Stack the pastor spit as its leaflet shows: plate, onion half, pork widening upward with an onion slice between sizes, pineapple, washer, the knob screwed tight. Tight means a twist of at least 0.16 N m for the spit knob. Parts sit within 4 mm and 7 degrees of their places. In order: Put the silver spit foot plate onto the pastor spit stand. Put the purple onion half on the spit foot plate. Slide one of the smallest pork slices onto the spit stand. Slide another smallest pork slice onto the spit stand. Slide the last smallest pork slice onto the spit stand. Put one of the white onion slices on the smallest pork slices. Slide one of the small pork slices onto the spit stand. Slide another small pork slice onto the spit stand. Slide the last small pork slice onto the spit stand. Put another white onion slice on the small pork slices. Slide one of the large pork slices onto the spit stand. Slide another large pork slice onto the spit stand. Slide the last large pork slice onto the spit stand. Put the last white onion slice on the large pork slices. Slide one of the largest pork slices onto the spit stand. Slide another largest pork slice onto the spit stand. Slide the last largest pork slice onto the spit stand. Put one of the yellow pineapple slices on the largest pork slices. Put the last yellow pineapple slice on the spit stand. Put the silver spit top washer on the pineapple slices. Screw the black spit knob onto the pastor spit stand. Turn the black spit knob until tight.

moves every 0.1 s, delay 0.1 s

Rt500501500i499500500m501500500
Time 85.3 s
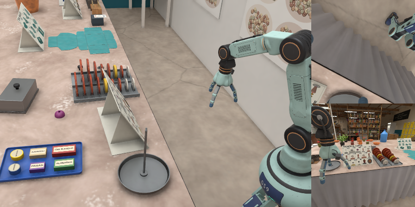C534 R592702569500600500539500408142t500418647i571541647m429541647e635602502

R497503492499501501500t500512500i490494500m510494500
R492507480497502501500
R486512467495503501500t500510499i491495499m509495499
R482515458494504502500t500507499i491495499m509495499
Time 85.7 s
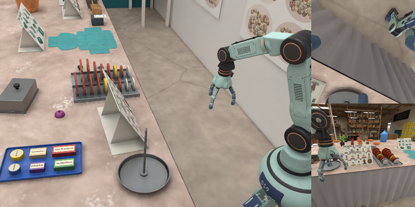C534 R590704563499600497537498407125t500429647i561535647m439535647e635602501

R480517452493505502500t500506500i490495500m510495500
R479518449492505502500t500505500i490494500m510494500
R478519449492504501500t500506500i495497500m505497500
R478519449492504501500t500507500i496497500m504497500
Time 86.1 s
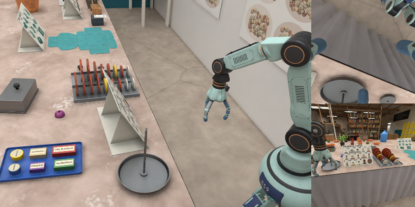C534 R580712541496599487530489405103t500437647i550529647m450529647e634602497

R477519447491505500500t500508500i496498500m503498500
R478519447491504500500t500499500i495497500m505497500
R478519448492504499500t500508500i483490498m517490498
R477519448492504498500t500503500i499500500m501500500
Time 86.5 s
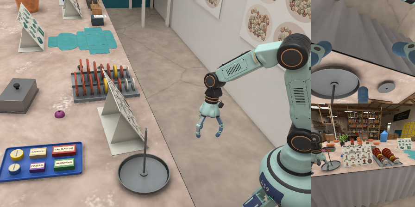C534 R569721515496597475524477406087t500444647i542524646m458524646e627604495

R477519449493504498500t500502500i501501500m499501500
R477519448493504499500t500499500i508505501m492504501
R477519447493504499500m496502500
R477519448493505498500t500501500i503501500
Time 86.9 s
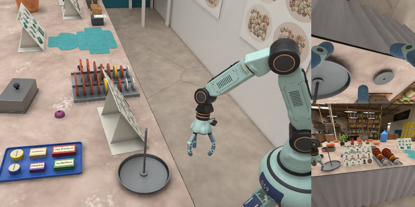C534 R560729495497594467518468407088t500446647i544526647m456525647e620608493

R477519449494505498500
R477519448494505498500
R477519448494506498500
R477520448494507498500
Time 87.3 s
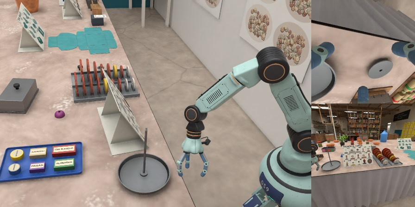C534 R549737472498591459510460409090t500447647i546526647m454526646e609614488

R477519448495507498500
R477519449495507498500
R479518451495507498500
R481516457495506499500
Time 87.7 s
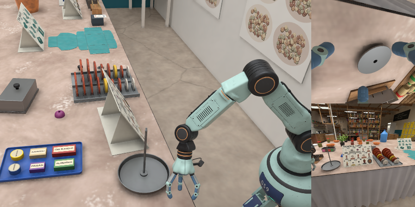C534 R539746449498588453499453412090t500447647i546526647m454526646e599623480

R484513465496505500500
R488509475497504500500
R493505486498503500500
R497502494
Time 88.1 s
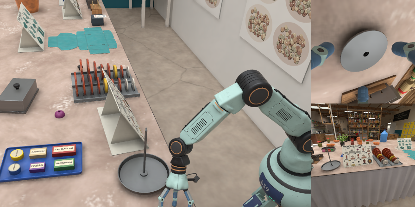C534 R533750435496586449492449414090t500447647i546526647m454526646e593631474

hold
hold
Rt500502500i503502500m497502500
Rt500518500i510506500m490506500
Rt500509504
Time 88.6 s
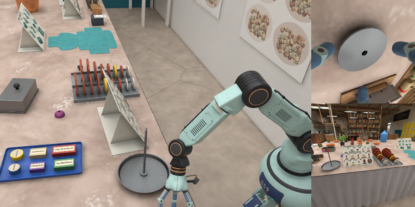C534 R533751435495586449492449415091t500449647i548527647m453527647e593631473

Rt500519499i508505500m492505500
Rt500527491i506504500m494504500
Rt500527490i506503500m495503500
Rt500525487i505503500m495503500
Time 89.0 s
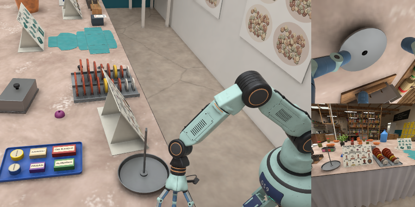C534 R533751435495586449492449415088t500478643i558534647m442534647e593631473

Rt500519489i505503500m495503500
Rt500517490i505503500m495503500
Rt500514491m495502500
Rt500513492i502501500
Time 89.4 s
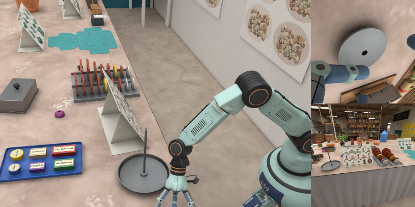C534 R533751435495586449492449415085t500503630i565537647m436537647e593631473

Rt500512492
Rt500512491
Rt500499505
Rt500505500
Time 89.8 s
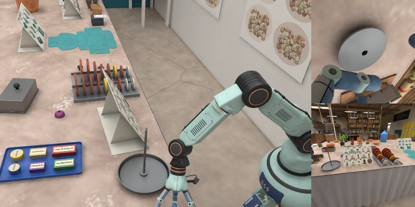C534 R533751435495586449492449415098t500518619i566538647m433538647e593631473

Rt500511488
Rt500512481
Rt500505490
Rt500500496
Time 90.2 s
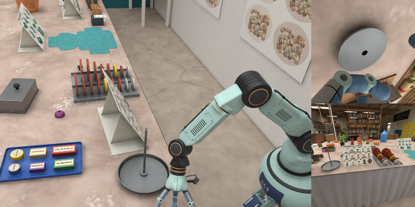C534 R533751435495586449492449415105t500528609i566538647m433538647e593631473

Rt500499497
hold
Rt500500496
Rt500501495
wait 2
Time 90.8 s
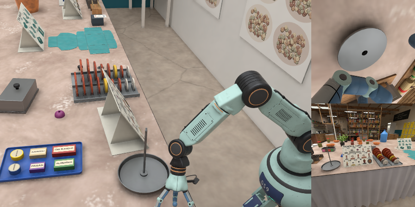C534 R533751435495586449492449415105t500528602i566538647m433538647e593631473

R500509502
R500519503
R500525502t500499498
R500525501
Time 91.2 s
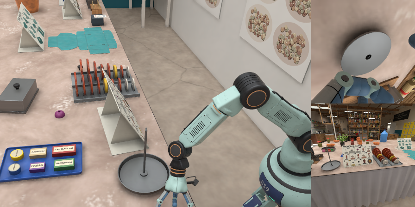C534 R533755435495586449492449415105t500528600i566538647m433538647e591634473

R501522501t500499498
R501516501t500499498
R500508500
hold
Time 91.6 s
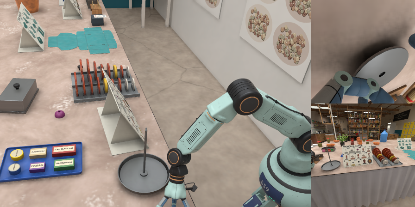C534 R533764436495586449492448415104t500527598i566538647m433538647e587640473

Rt500500501
hold
Ri495498500m504498500
Rt500501501i484491503m515492503
Rt500501501i484491503m516491503
